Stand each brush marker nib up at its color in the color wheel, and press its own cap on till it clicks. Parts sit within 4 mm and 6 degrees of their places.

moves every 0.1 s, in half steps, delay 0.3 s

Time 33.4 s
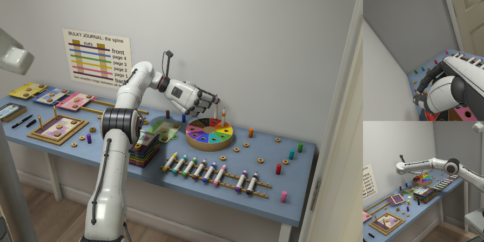C531 R530669564578548539544501410000t530553677i531581676m508557590r486554583l469553578e456636464

R500508498
R500508498
R500510496
R500510496
R500508498
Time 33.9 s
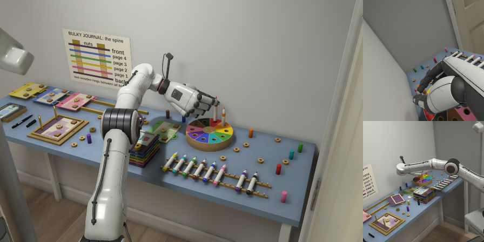C531 R530672564578549539544502410000t530553677i531581676m508557590r486554583l469553578e456636465

R498508498
R498510496
R500510496
R500508498
R500508498
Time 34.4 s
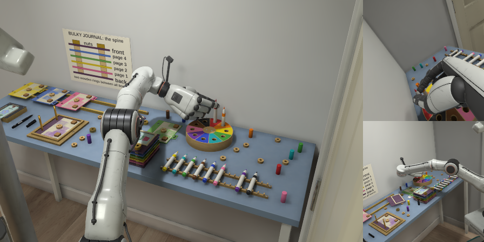C531 R530675564578549539544502410000t530553677i531581676m508557590r486554583l469553578e456637465

R500508498
R500508496
R500508496
R500508498
hold
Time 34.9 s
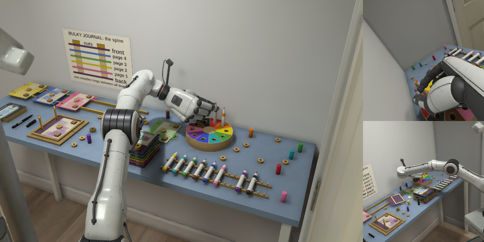C531 R530678564578549539544502410000t530553677i531581676m508557590r486554583l469553578e456637465

hold
R500500496500500502500t502496500i500502500
Rt504498499i499502500
Rt505498499i499502500
Rt503497499i499502500
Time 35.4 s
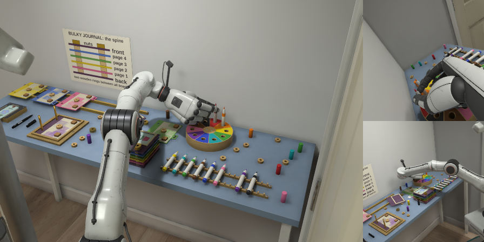C531 R530679564578548539544502410000t530554677i531581676m508557590r486554583l469553578e456638465

Rt499496500i500502500
Rt497497501i500502500
Rt496499501i500502501
Rt496500501i500498500
Rt497500500
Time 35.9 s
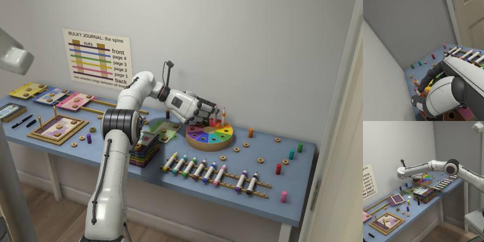C531 R530680564578549539544502410001t534548676i530584676m508557590r486554583l469553578e456637465

Ri500498500
Ri500498500
Ri500498500
Ri500499500
hold
hold
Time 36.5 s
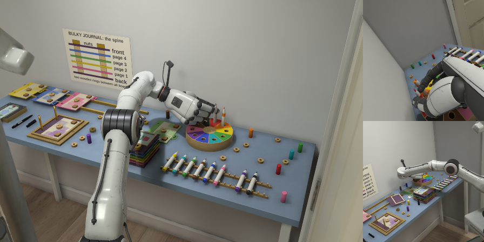C531 R530680564578549539544502410001t529548677i530583676m508557590r486554583l469553578e456637465

R500482498
R498466496
R490456482494496506500
R480458470486494512500
R474472460480492518500
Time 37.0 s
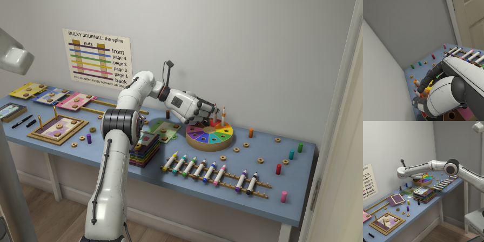C531 R530679564578549539544502410000t529548677i530582676m508557590r486554583l469553578e456637465

R470494456474490522500
R472504456472488522500
R474506460474488522500
R476504462474490524500
R478504464472490524500
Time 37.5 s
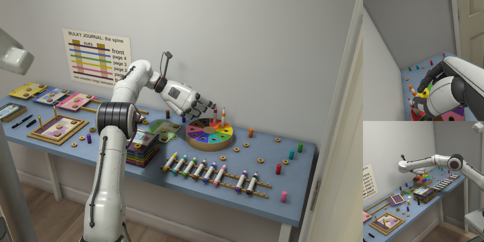C531 R524672557568563536550495413000t529548677i530582676m508557590r486554583l469553578e455627457

R480506466472490524500
R480508468472490524500
R480506470474490524500
R480506470474490524500
R482506468474490522500
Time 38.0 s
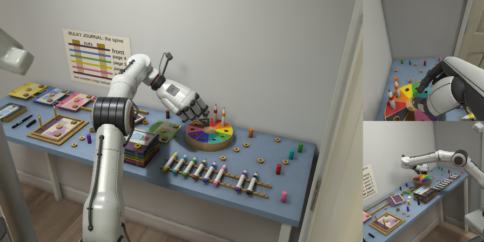C531 R516675546549584524561486422000t529548677i530582676m508557590r486554583l469553578e455620451

R482508470472488522500
R480508470472488524500
R480508470474490524500
R480510468474490524500
R480510468472488524500
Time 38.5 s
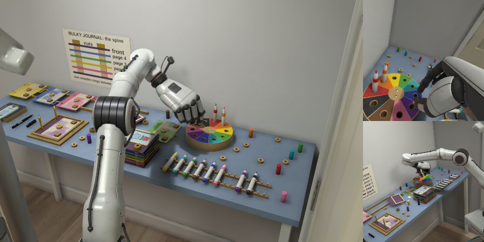C531 R510678538528596505572483433000t529548677i530582676m508557590r486554583l469553578e456619450

R478512468472488522500
R476512468474490522500
R476514466472490524500
R476516464472488524500
R472520460474488522500
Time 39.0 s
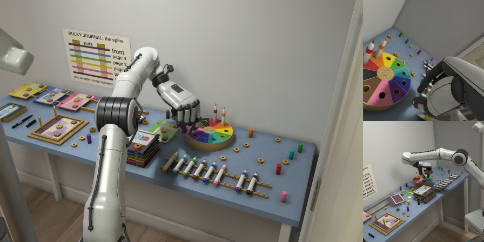C531 R503681529507598482583485446000t529548677i530582676m508557590r486554583l469553578e457620451

R472520460476490520500
R478520470482494516500
R488520482490496510500
R496512490
R498502494498500500500
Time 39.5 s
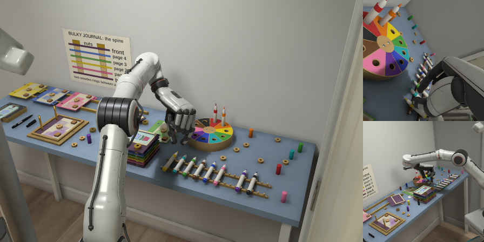C531 R494686518490591459590491458000t529548677i530582676m508557590r486554583l469553578e457621451

hold
hold
R500506500
R498516500
R498528500
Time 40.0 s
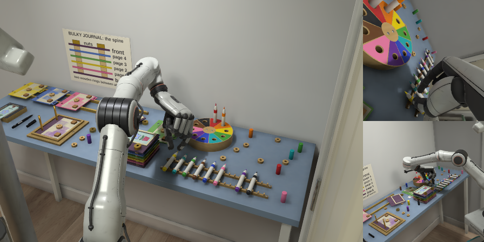C531 R493689516487588454591493460000t529548677i530582676m508557590r486554583l469553578e457621452

R498532500
R498528498
R500518498
R500508498
hold
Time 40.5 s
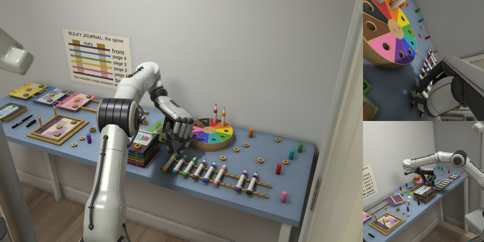C531 R492694516487588454591493460000t529548677i530582676m508557590r486554583l469553578e457622453

hold
hold
Rt499503500i500495498
hold
Rt499503500i500495498
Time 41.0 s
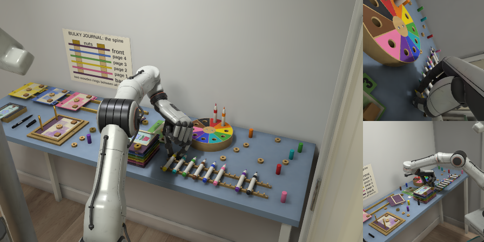C531 R492697517487588454591493460000t529548677i530582676m508557590r486554583l469553578e457623453

Rt500503500i500495498
Rt501503500
hold
Rt501503500
hold
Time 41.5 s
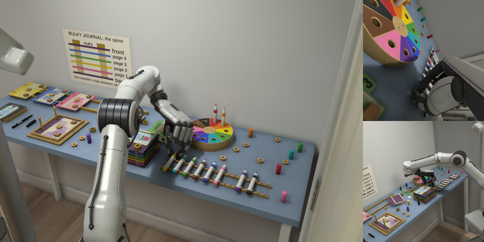C531 R492697517487588454591493460000t528550677i530579675m508557590r486554583l469553578e457623453

Rt501505499
hold
hold
R500486498
R502472498502500500500
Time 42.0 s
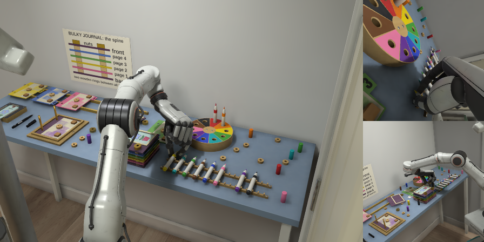C531 R492697517487588454591493460000t529550678i530579675m508557590r486554583l469553578e457623453

R504452498510500496500
R508438498518502490500
R516436504524504484500
R524444508528506482500
R530454512530506482500
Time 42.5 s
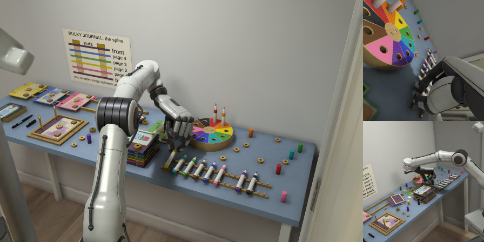C531 R493690517489590459591493460000t529551678i530578675m508557590r486554583l469553578e457621451

R532458514532504482500
R532466514530504482500
R532470514530506482500
R532476514530506482500
R532478512532504480500
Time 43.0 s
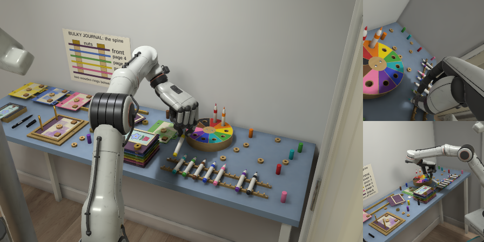C531 R501678522503599484588490453000t529551678i530578675m508557590r486554583l469553578e456612441

R532480512532504480500
R532480514532506482500
R532482514530506482500
R532484514530504482500
R532484514530504480500
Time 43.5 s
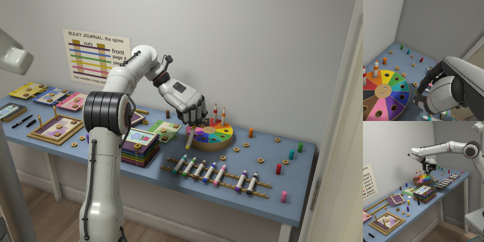C531 R511672528520597512583489445000t529551678i530578675m508557590r486554583l469553578e456607432

R534486516530506480500
R534486516530506482500
R536486516530504482500
R536486518530504480500
R538488520530506480500
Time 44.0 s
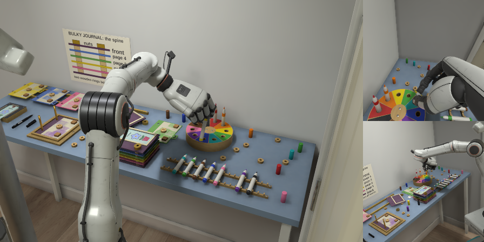C531 R521668534537586536578492438000t529551678i530578675m508557590r486554583l469553578e455604426

R540490522530506482500
R544496522530504482500
R546506524530504482500
R544518524528504484500
R530524514520504488500
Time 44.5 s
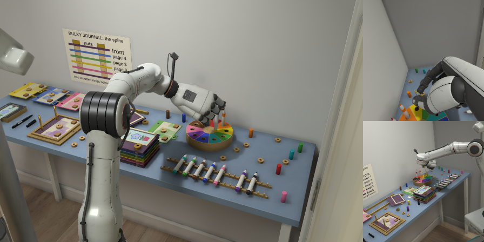C531 R532664541552565555574496433000t529551678i530578675m508557590r486554583l469553578e456604425

R514526504512504492500
R502516498
hold
hold
hold
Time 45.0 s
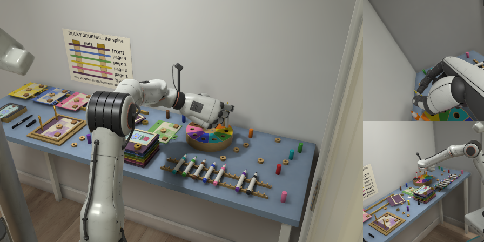C531 R541668546561548563572501430000t529551678i530578675m508557590r486554583l469553578e458606430

hold
R502498498502500502500
R504500498506500504500
R504504498506500504500
R502508498
R500508498
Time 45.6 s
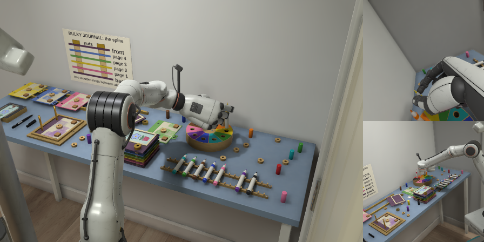C531 R541669546561548563572501430000t529551678i530578675m508557590r486554583l469553578e458607431

R500508496
R500510496
R500510498
R500510498
R498508498
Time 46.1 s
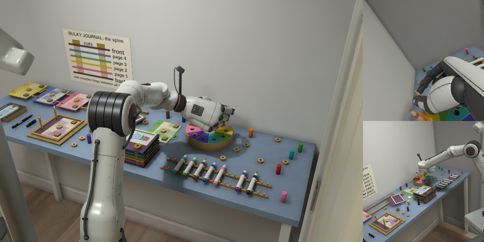C531 R541671546560547565572504430000t529551678i530578675m508557590r486554583l469553578e459607431

R498508496
R500508498
R500510498
R500510498
R500510496
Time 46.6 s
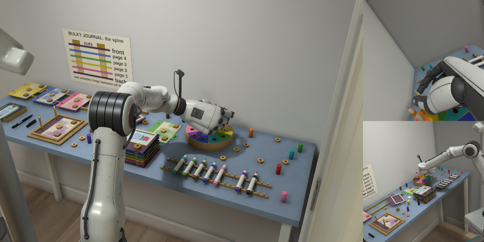C531 R541674546560547565572504430000t529551678i530578675m508557590r486554583l469553578e459607432

R500508496
R500508496
R500510498
hold
hold
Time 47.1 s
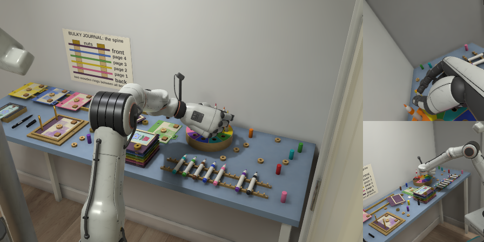C531 R541677546560547565572504430000t529551678i530578675m508557590r486554583l469553578e459608433

hold
Rt502497499i499502500
Rt504498499
Rt506498499i499502500
Rt502495500i500502500
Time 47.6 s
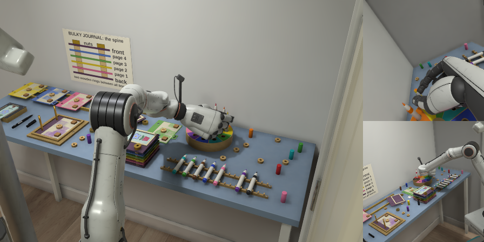C531 R541679546560547565572504430000t530551678i530578675m508557590r486554583l469553578e459608434

R500498498t498497500i501503500
Rt495499500i501503501
Ri500499500
Rt497502500
Ri500498500
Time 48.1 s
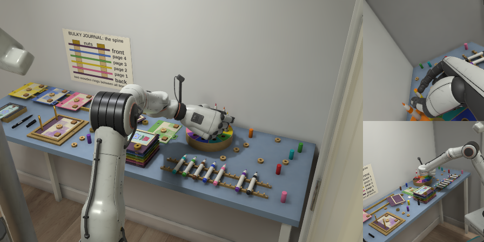C531 R541679546560547565572504430003t533545677i530582675m508557590r486554583l469553578e459608434

Ri500498500
hold
hold
hold
hold
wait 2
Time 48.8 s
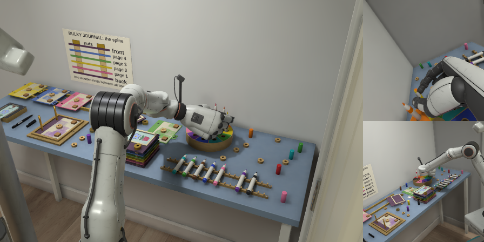C531 R541679546560547565572504430000t529547677i530580675m508557590r486554583l469553578e459608434

hold
hold
hold
hold
hold
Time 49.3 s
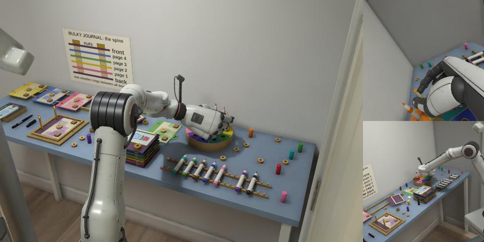C531 R541679546560547565572504430000t529547677i530580675m508557590r486554583l469553578e459608434

hold
hold
hold
hold
hold
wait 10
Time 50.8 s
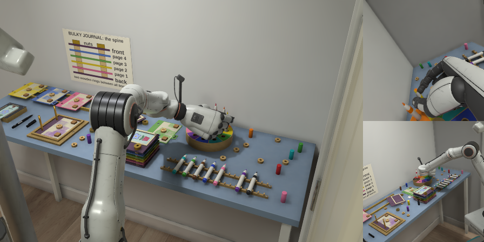C531 R541679546560547565572504430000t529547677i530580675m508557590r486554583l469553578e459608434

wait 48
Ri500505502
hold
Ri500505501
Ri500504501
hold
hold
Ri500501501
hold
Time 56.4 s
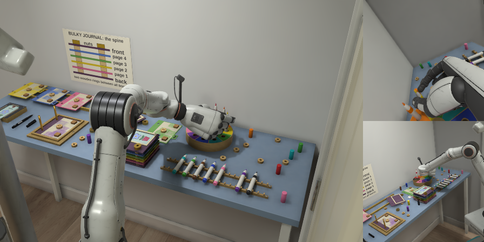C531 R541679546560547565572504430003t529547677i530585677m508557590r486554583l469553578e459608434

hold
R500482496
R498468494500498502500
R490458486492498506500
R482460476484496510500
R474474468478494516500
R472494464472492518500
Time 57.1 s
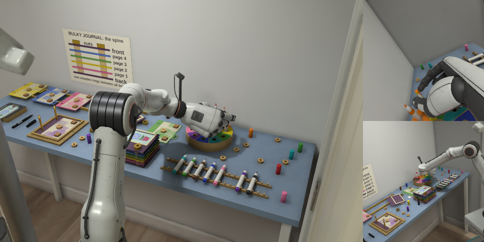C531 R541676546559548565572505431004t529547677i530588678m508557590r486554583l469553578e459607432

R474504466468492520500
R478506468468492520500
R480506470468492520500
R480508472468492520500
R480506474468492520500
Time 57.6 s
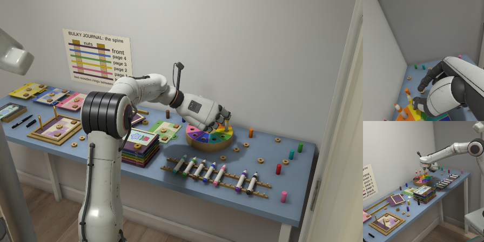C531 R534673538548569555576500434004t529547677i530588678m508557590r486554583l469553578e457603424

R482508474468492520500
R484508474468492520500
R484508476470492520500
R482508478470492520500
R482510478468492518500
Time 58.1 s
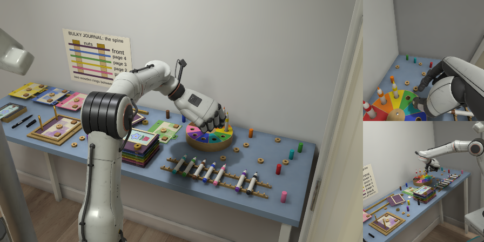C531 R527676530529589534581496441004t529547677i530588678m508557590r486554583l469553578e458603424

R482512476468492520500
R482512476468492520500
R482512474468492520500
R480514474468494520500
R478516472468494520500
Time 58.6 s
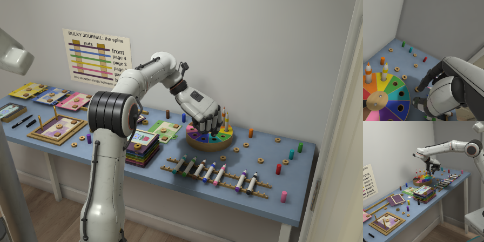C531 R521680522510599508586496449004t529547677i530588678m508557590r486554583l469553578e460606429

R476518472468492518500
R476520470470492518500
R474522468472492518500
R482522474480494514500
R488520484488498508500
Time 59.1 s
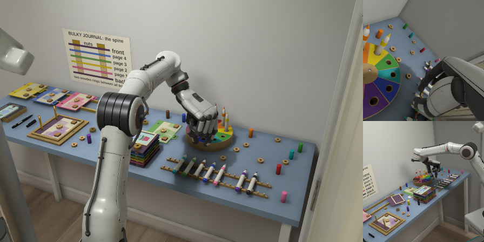C531 R514684514492597479590498456004t529547677i530588678m508557590r486554583l469553578e462611438

R496512492494500504500
hold
R500498498
hold
hold
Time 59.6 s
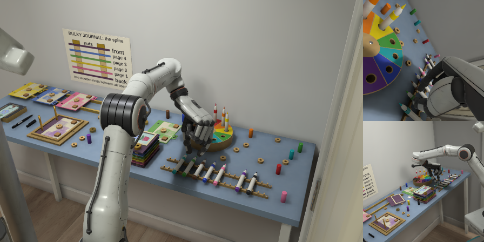C531 R510689509483591463592500460004t529547677i530588678m508557590r486554583l469553578e463614441

R500506498
R498516498500500498500
R498526498
R498532498
R500528498
R500518498
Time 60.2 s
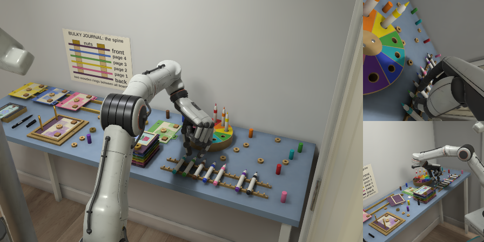C531 R509692509484591463592500460004t529547677i530588678m508557590r486554583l469553578e463614442

hold
hold
hold
hold
Rt499504500i500498500
